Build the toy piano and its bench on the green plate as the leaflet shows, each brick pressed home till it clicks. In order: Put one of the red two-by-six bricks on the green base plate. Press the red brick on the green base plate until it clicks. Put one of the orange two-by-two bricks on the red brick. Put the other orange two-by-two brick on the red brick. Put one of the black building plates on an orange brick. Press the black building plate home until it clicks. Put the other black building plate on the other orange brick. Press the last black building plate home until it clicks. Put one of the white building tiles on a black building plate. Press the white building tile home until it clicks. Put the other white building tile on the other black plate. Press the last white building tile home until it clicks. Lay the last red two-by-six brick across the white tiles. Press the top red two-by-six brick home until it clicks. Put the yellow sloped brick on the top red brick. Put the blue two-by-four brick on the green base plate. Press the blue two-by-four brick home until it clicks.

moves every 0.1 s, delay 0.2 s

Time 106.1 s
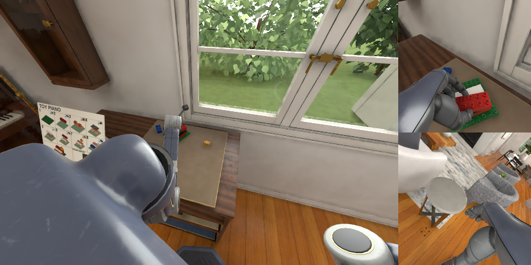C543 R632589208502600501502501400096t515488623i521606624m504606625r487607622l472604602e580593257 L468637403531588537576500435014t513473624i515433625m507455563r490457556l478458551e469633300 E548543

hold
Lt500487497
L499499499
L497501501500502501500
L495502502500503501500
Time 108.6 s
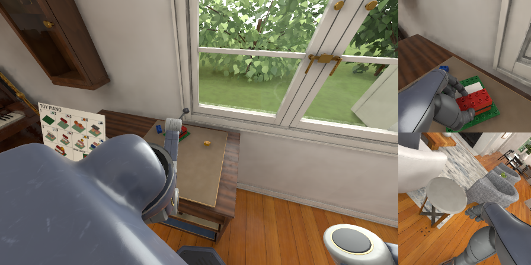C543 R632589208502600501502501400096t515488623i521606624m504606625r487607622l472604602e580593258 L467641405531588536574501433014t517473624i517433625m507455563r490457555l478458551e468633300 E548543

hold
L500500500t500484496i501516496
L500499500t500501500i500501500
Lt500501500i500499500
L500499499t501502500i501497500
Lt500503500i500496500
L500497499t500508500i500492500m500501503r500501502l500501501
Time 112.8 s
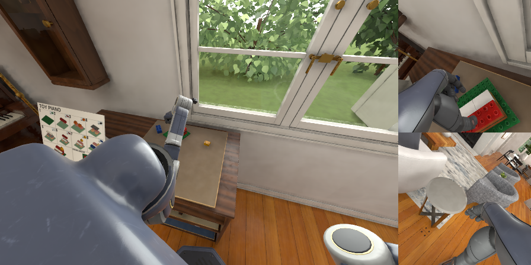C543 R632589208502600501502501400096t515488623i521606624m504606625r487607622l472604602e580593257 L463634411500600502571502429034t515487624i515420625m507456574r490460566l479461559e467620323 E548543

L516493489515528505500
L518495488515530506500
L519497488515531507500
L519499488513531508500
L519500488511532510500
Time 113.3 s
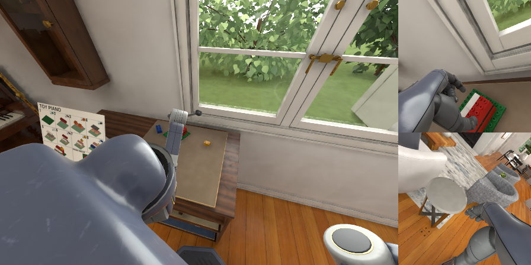C543 R632589208502600501502501400096t515488623i521606624m504606625r487607622l472604602e580593257 L472630407499596528527527408035t515488624i515419625m507456574r490460566l479461559e465630306 E548543

L518501488510532511500
L519502489508532511500
L519502490506532512500e491500496
L519503490504532513500e487497505
L519504490501532514500
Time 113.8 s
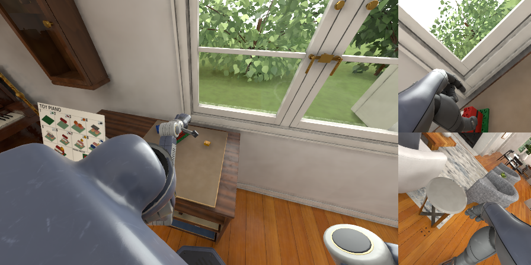C543 R632589208502600501502501400096t515488623i521606624m504606625r487607622l472604602e580593257 L483630402504589545464543417035t515488624i515419625m507456574r490460566l479461559e465635292 E548543

L520504490499532514500
L520504490497532514500
L519505491495532513500
L519505491493532513500
L519506491491531512500
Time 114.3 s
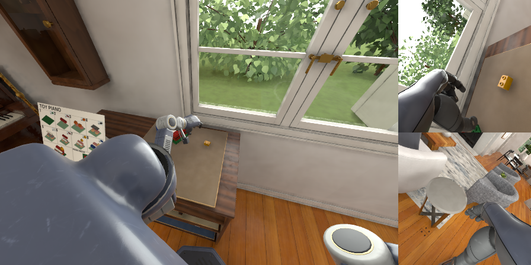C543 R632589208502600501502501400096t515488623i521606624m504606625r487607622l472604602e580593257 L494633396507591541414527456035t515488624i515419625m507456574r490460566l479461559e457631300 E548543

L519507492489531511500
L519508493488531510500
L519508493487530509500
L517510493487528508500
L515512494488524507500
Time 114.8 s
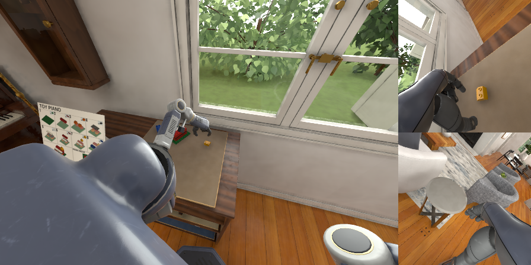C543 R632589208502600501502501400096t515488623i521606624m504606625r487607622l472604602e580593257 L505637392505598519401503512035t515488624i515419625m507456574r490460566l479461559e452619321 E548543

L511512496491517504500
L506511497494510502500
L502507497497505501500
L500502498
hold
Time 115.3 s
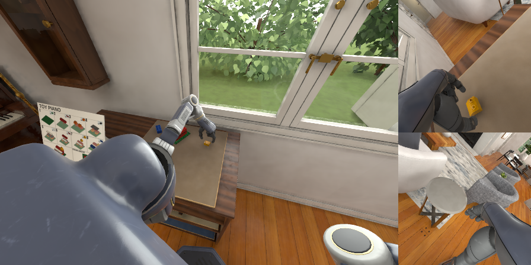C543 R631589208502600501502501400096t515488623i521606624m504606625r487607622l472604602e580593257 L511644389500600500411500545035t515488624i515419625m507456574r490460566l479461559e459606335 E548543

hold
L500504499t500491500i500509500
L500510500501499500500t500488500i500512500
L500513499t500488500i500512500e499502498
L500513499t500490500i500511500
L499508499t500490500i500504500
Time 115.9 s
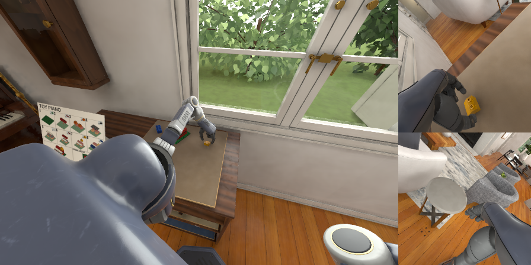C543 R632589208502600501502501400096t515488623i521606624m504606625r487607622l472604602e580593257 L511646389500600500411500545025t515481624i515426625m507456574r490460566l479461559e460607335 E548543

Lt501497499i501505499
Lt502484495i503518494m500500497r500500497l500500498
Lt503473489i505530488
Lt503469488i505531487m500500497r500500497l501500497
L500498499t503468488i505532487m500500497r500500497
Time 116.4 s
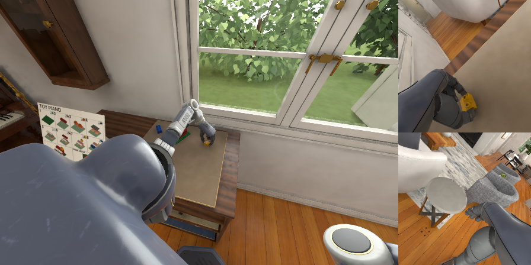C543 R632589208502600501502501400096t515488623i521606624m504606625r487607622l472604602e580593257 L511650389500600500410500544015t515474624i515432625m507456574r490460566l479461559e460607335 E548543

L499489499501498499500m500500497r500500497l501499498
L497479499503494498500i504532486m500500497r500500497l500500498
L491473499507487497500t505468488m500500497r500500497l500500498
L487471499510480496500
L484474500511474494500t506468487m500500497r500499497l500499498
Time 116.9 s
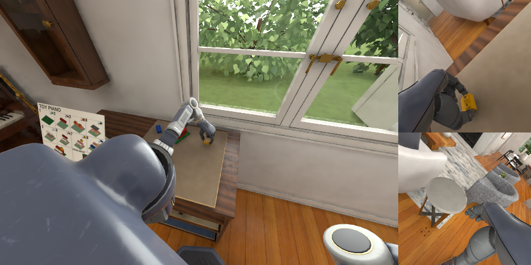C543 R632589208502600501502501400096t515488623i521606624m504606625r487607622l472604602e580593257 L510646389501600502409500541014t513474624i518434625m507456569r490460561l479460555e458608334 E548543

L482479501512470492500
L482484501512469490500m500500497l500499498e493528460
L481486501511468489500
L481488501509468489500m500499498r499499499l500499499
L481490502507468488500
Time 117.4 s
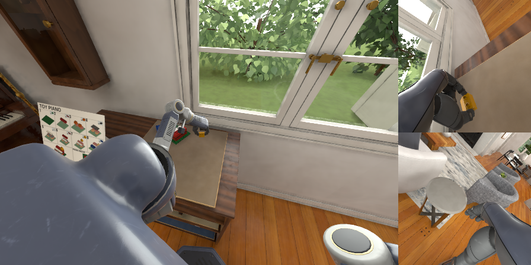C543 R632589208502600501502501400096t515488623i521606624m504606625r487607622l472604602e580593257 L502633391506596526401509492014t515474624i516434625m507456564r490459557l479459552e451622316 E548543

L480492502506468488500
L480494503504467488500r500498499
L480495503502467487500
L480495503500468487500
L480496504498468487500
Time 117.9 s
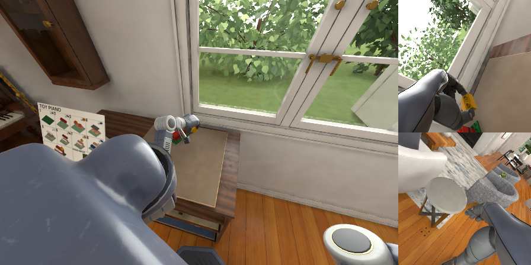C543 R632589208502600501502501400096t515488623i521606624m504606625r487607622l472604602e580593257 L491628394506591542429533438014t515474624i516434625m507455562r490458556l478458551e459633295 E548543

L481498505495467488500
L481499505493467489500
L480499505492467489500
L480500505490467490500e496494524
L481502506488467491500e494491533
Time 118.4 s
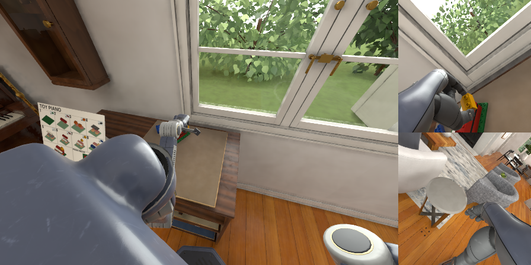C543 R632589208502600501502501400096t515488623i521606624m504606625r487607622l472604602e580593257 L479627396502592538488538408014t515474624i516434625m507455562r490457556l478458551e465635291 E548543

L481503506487467493500
L481504506486467494500
L483507506486470495500
L485509505487474497500
L489511503490481498500
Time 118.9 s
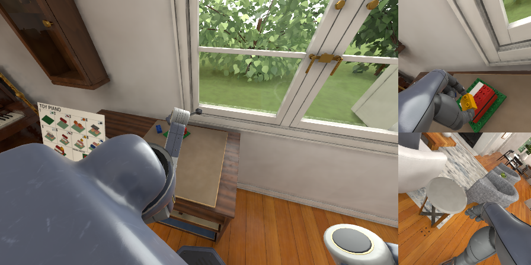C543 R632589208502600501502501400096t515488623i521606624m504606625r487607622l472604602e580593257 L468629399499599517551515415014t515474624i516434625m507455562r490457556l478458551e464629308 E548543

L493511501494488499500
L497506499497495500500
hold
L500499499
hold
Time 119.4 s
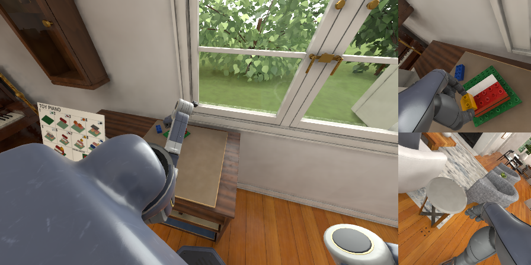C543 R632589208502600501502501400096t515488623i521606624m504606625r487607622l472604602e580593257 L463634400500600500576500434014t515473624i516434625m507455562r490457556l478458551e465624317 E548543

L500500499
L500502500500500501500
L500504501
L500504500
L500503499499500500500
L499502498
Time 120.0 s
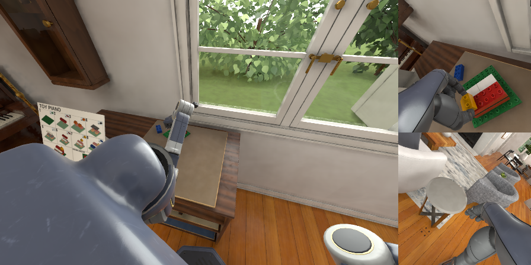C543 R632589208502600501502501400096t515488623i521606624m504606625r487607622l472604602e580593257 L463636401499600500575501434014t515473624i516434625m507455562r490457556l478458551e465624317 E548543

L499501497
L500500497
L502500498
L502500501
L501500502
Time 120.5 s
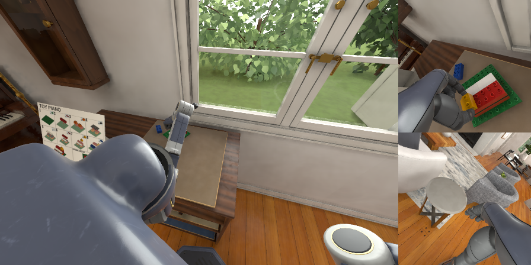C543 R632589208502600501502501400096t515488623i521606624m504606625r487607622l472604602e580593257 L463637400499600499575500434014t516473624i516434625m507455562r490457556l478458551e466625317 E548543

L499500502
L497500500
L498500499
L500501498
L500504497
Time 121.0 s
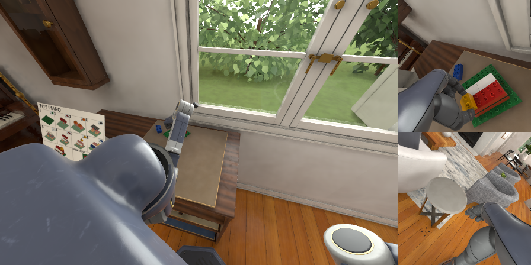C543 R632589208502600501502501400096t515488623i521606624m504606625r487607622l472604602e580593257 L463637401499600499575500434014t516474624i516434625m507455562r490457556l478458551e466624318 E548543

L500508497
L500511497499500500500
L501512497498500500500
L501511497
L500510498t504470488
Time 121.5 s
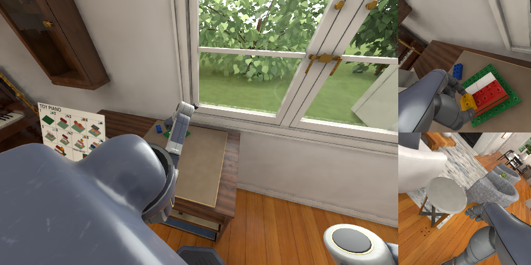C543 R632589208502600501502501400096t515488623i521606624m504606625r487607622l472604602e580593257 L463638401499600500575501434014t516473624i516433625m507455562r490457556l478458551e466625317 E548543

L500505498
L499501498500500500500t503469488
L500500499
hold
hold
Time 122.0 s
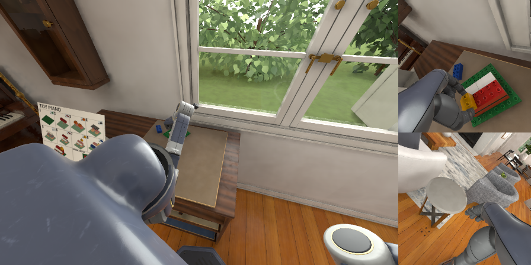C543 R632589208502600501502501400096t515488623i521606624m504606625r487607622l472604602e580593257 L463637401499600500575501434014t516473624i516433625m507455562r490457556l478458551e466625317 E548543

L499500498t501484495i502517495
L499499498t500500499i500501500e497498501
L500499499t500501500i500499500
Lt500502500i500497500
L500498499t500503500i500496500
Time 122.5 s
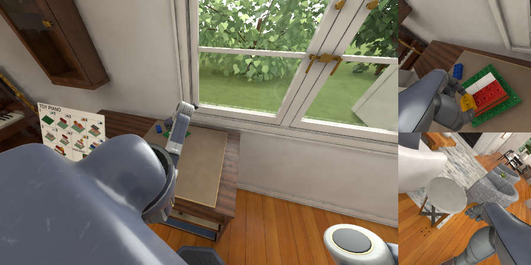C543 R632589208502600501502501400096t515488623i521606624m504606625r487607622l472604602e580593257 L463638400499600500575501434016t515475623i515432625m507455562r490457556l478458551e465625317 E548543

L499496499t500508500i500492500m500501503r500501502l500501501
L498487500t500516500i500485500m500502507r500503503l500501503
L494477502501502502500t500521501i500479500m500502507r500501505l500501503
L485472508504507507500t500521500i500479500m500500506r500501503l501502506
L475473515506511512500t500514500i500487500m499499505r500499504l500500503
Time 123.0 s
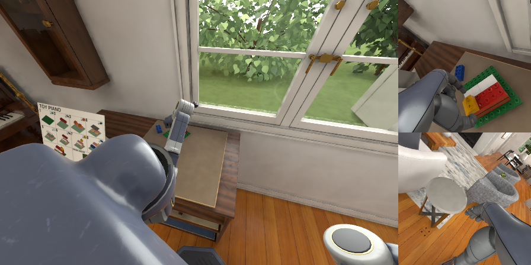C543 R632589208502600501502501400096t515488623i521606624m504606625r487607622l472604602e580593257 L463634401498600500575501434034t515487624i515419626m507457567r490459558l478459553e465624318 E548543

L467485521503514515500r500501505l500500503
L462499524497516517500l500500502
L461511525490515516500m500500501r500501503e481489509
L464521525485513514500
L469529522483511510500l501500501
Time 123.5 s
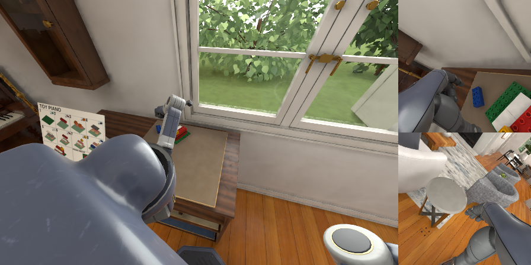C543 R632589208502600501502501400096t515488623i521606624m504606625r487607622l472604602e580593257 L446626412474596504554518418061t515505624i515402626m506456573r490460565l478460558e459621321 E548543

L476534517484508506500
L485531510489505504500
L494524503495503502500
L499513500
L500504499500500500500
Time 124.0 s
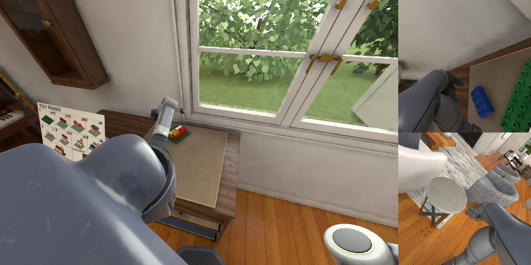C543 R632589208502600501502501400096t515488623i521606624m504606625r487607622l472604602e580593257 L432642421460590483539500408061t515505624i515402626m506456574r490460566l479461559e454612329 E548543

hold
hold
L500503499
L500508499
L501511499
L501511499
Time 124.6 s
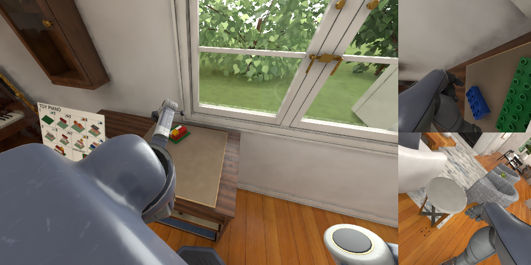C543 R632589208502600501502501400096t515488623i521606624m504606625r487607622l472604602e580593257 L431645421460590483538500408061t515505624i515402626m506456574r490460566l479461559e454612329 E548543

L500507498
hold
L500498499501500500500
L500498499
Lt500494500i500504500
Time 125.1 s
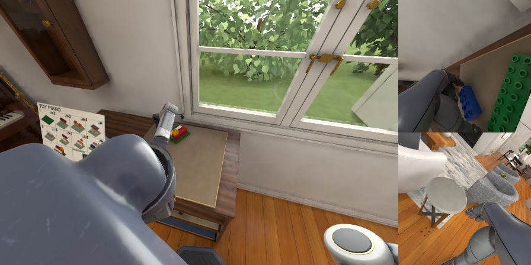C543 R632589208502600501502501400096t515488623i521606624m504606625r487607622l472604602e580593257 L432650421460590483538499408061t515505624i515402626m506456574r490460566l479461559e455613328 E548543

Lt500487500i500511500
Lt500487500i500511500
Lt500487500i500510499
Lt500495500i500511500
Lt500499500i499500500
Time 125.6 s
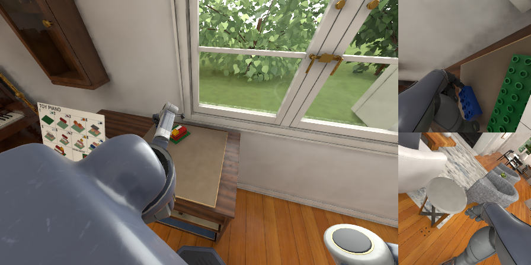C543 R632589208502600501502501400096t515488623i521606624m504606625r487607622l472604602e580593257 L432650421460590483538500408045t515494624i515412626m506456574r490460566l479461559e455614328 E548543

Lt500492500i500507500m500500499r500500499l500500499
Lt500482499i501514499m500500497r500500497l500500497
Lt501476497i502521498
Lt501478497i502521498m500500497r500500497l501500497
L500497499500501499500t501478497i502523497m500500497r500500497l501499498
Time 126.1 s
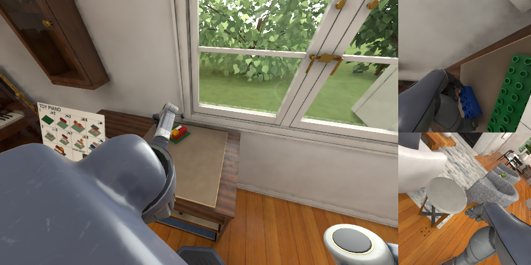C543 R632589208502600501502501400096t515488623i521606624m504606625r487607622l472604602e580593257 L432650421460590483538500408039t515490624i515416625m506456573r490460565l479461558e455614328 E548543

L502489498500503499500m500500497l501499498
L505480497501507499500t502478497m500500497r500500497l500500498
L511477496502517497500
L517479495502526496500m500500497r500499497l500500498e490510484
L520484494502531497500e489510482
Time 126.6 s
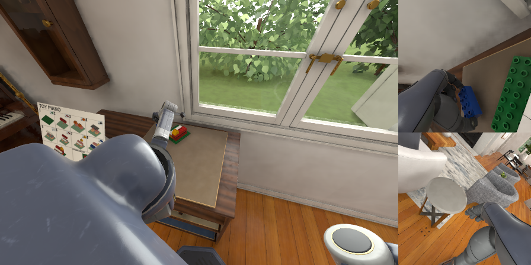C543 R632589208502600501502501400096t515488623i521606624m504606625r487607622l472604602e580593257 L433645421460591486533500406038t515489625i515416625m506456568r490460560l479460554e454614327 E548543

L522490493502533499500m501500497r500499498l500499498
L523496494501534500500
L523500495501535501500m500499498r499499499l500499499
L522505495501533503500
L520511495500529504500
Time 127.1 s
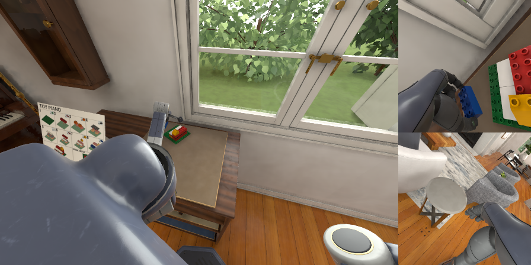C543 R632589208502600501502501400096t515488623i521606624m504606625r487607622l472604602e580593257 L444639419463592512476503403038t515489625i515416625m507456564r490459557l478459552e449620317 E548543

L514514496500521503500r500499499
L507514497500512501500
L503509498500506500500
hold
hold
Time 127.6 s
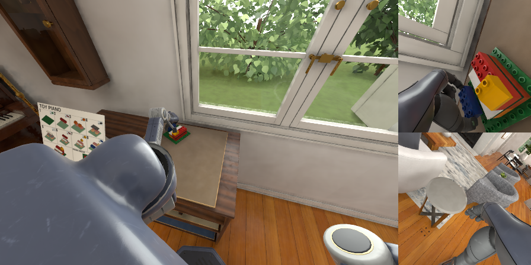C543 R632589208502600501502501400096t515488623i521606624m504606625r487607622l472604602e580593257 L453644418467590529435500424038t515489625i515416625m506455563r490458556l478459551e448622313 E548543

L500499498
hold
L500501498500499500500
L500504498499499501500
L500504499
L500503499
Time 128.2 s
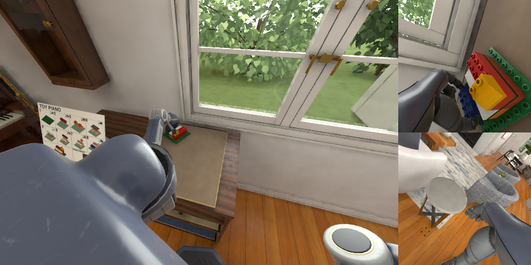C543 R632589208502600501502501400096t515488623i521606624m504606625r487607622l472604602e580593257 L454646418467590529434500425038t515489625i515416625m506455563r490458556l478459551e448622313 E548543

L499501498
L499500497
L501500497
L502500498
L502500500
